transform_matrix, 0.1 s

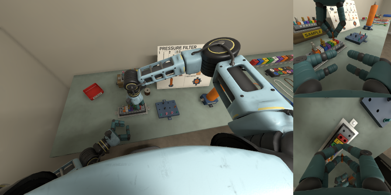R 396 -2 98, 0 0 -100, -77 -64 0, 0, tips 19 -6 130, 19 8 130, -19 9 131, -19 -9 132. L 299 63 75, 61 -76 -22, -78 -63 0, 20, tips 19 18 109, 19 -18 109, -19 -18 109, -19 18 109. Base. Head -11 58. Camera 120 -12 624, 52 -10 -85, -19 -98 0
right matrix: 0.638 -0.770 -0.001 0.396 -0.770 -0.638 0.001 -0.002 -0.001 0.000 -1.000 0.098; gripper: 0.000; thumb: 0.019 -0.006 0.130; index: 0.019 0.008 0.130; middle: -0.019 0.009 0.131; ring: -0.019 -0.009 0.132
left matrix: 0.134 -0.780 0.611 0.299 -0.168 -0.625 -0.762 0.063 0.977 -0.001 -0.215 0.075; gripper: 0.020; thumb: 0.019 0.018 0.109; index: 0.019 -0.018 0.109; middle: -0.019 -0.018 0.109; ring: -0.019 0.018 0.109
base: 0.000 0.000 0.000
head: -0.190 1.016

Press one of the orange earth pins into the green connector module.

right matrix: 0.638 -0.770 -0.001 0.410 -0.770 -0.638 0.002 -0.002 -0.002 -0.001 -1.000 0.093; thumb: 0.019 -0.005 0.130; index: 0.019 0.004 0.129; middle: -0.019 0.002 0.129; ring: -0.019 -0.002 0.129
left matrix: 0.134 -0.780 0.611 0.299 -0.169 -0.625 -0.762 0.063 0.976 -0.001 -0.216 0.075; ring: -0.019 0.018 0.108
